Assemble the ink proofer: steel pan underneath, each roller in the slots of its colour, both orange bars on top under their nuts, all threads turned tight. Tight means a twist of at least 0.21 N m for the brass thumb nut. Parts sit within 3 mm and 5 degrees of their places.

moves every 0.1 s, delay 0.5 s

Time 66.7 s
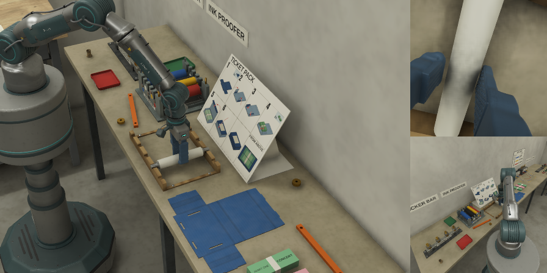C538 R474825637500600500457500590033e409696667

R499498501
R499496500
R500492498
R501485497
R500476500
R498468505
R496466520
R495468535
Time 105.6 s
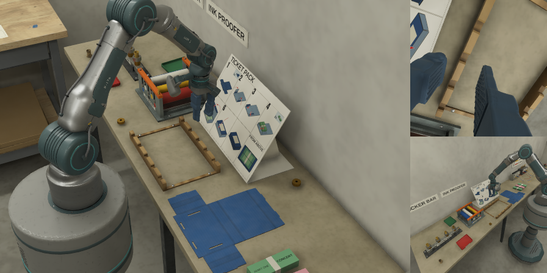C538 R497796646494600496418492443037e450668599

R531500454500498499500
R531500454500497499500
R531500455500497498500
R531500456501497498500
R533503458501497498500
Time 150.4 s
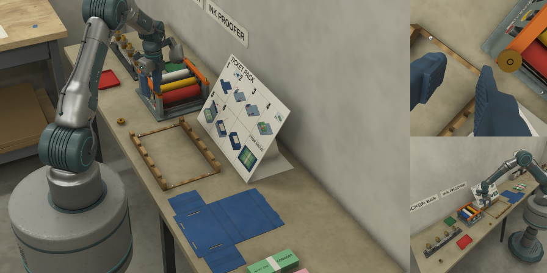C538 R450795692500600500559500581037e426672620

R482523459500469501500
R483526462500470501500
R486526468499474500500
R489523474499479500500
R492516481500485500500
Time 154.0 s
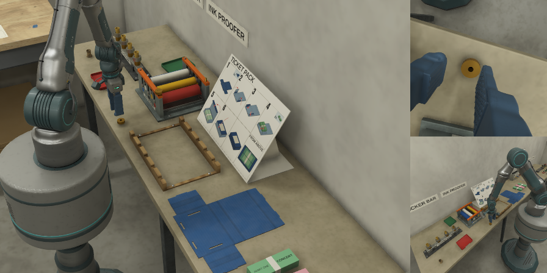C538 R411817699500600500457500590037e400667662

hold
R504503500
R507508501
R509514501
R508517502
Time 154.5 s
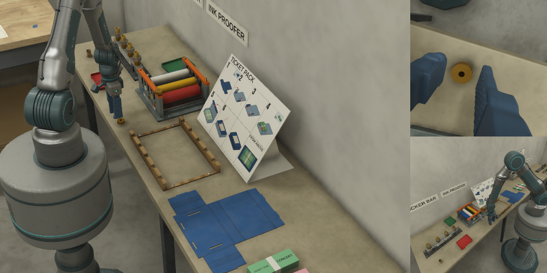C538 R410821701500600500456500590037e399669664

R504516500
R501512499
R500509499
R500507499
R500503499
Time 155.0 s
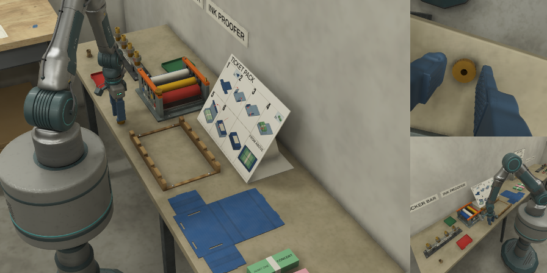C538 R413827702500600500456500590037e403674669

hold
hold
R499500499500500500463
hold
hold
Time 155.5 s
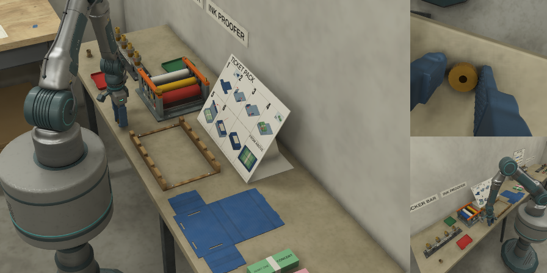C538 R414832702500600500456500590037e404678672

hold
hold
hold
hold
hold
R500492499
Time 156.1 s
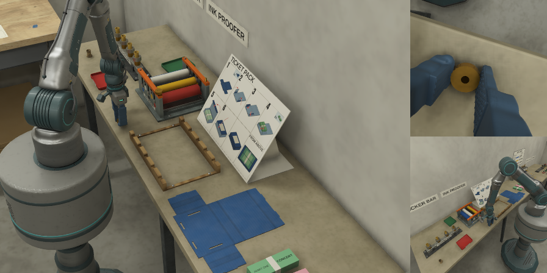C538 R414832702500600500456500590028e404678672

R501483499500498500500
R508474501500488500500
R515471502500477500500
R521469505500469500500
R524468506500465500500
R525467506500464500500
R525467505500463500500
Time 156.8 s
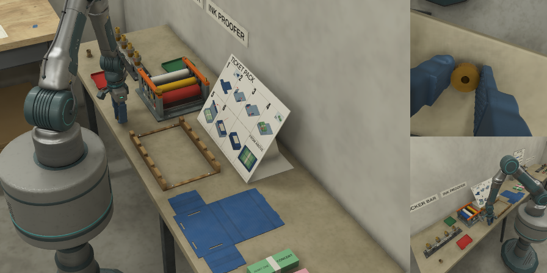C538 R416824703500600500446500584028e404673668

R525467505500463500500
R525467506500463500500
R526470506500463500500
R527473506500463500500
R529476507500463499500
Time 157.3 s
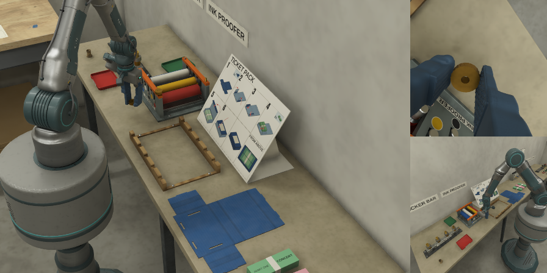C538 R428809706500600500408500539028e407665657

R531480507500463499500
R533485507499463500500
R535490508500464500500
R537496509500464499500
R538499509500463499500
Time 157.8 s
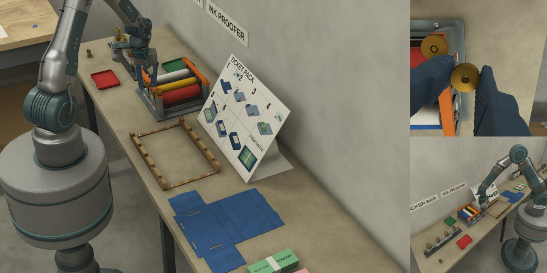C538 R443794710500600501404500472028e410662651

R539501509500463500500
R539502509501463500500
R539504509501463499500
R539505509501463499500
R538505510501463499500
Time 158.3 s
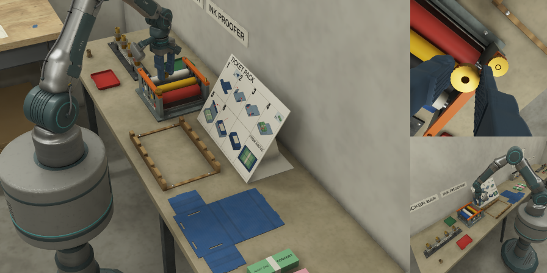C538 R462790715500600499444499417028e419667653

R538506509501464499500
R534505508500467499500
R529504506500472499500
R520503505501480499500
R513501502501487500500
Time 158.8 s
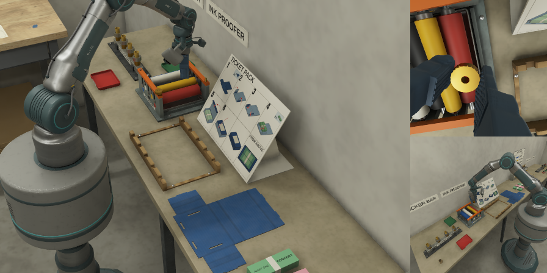C538 R484793720499600500510500401028e431679658

R506499500500493500500
hold
R499499499
hold
R500499499
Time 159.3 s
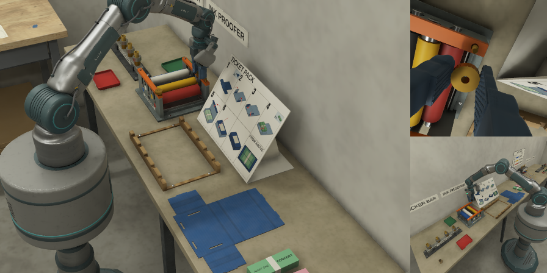C538 R497796724500600500553500415028e439689661

R504500501
R508502503
R509504504
R507505503
R504504501501501499500
R501504499
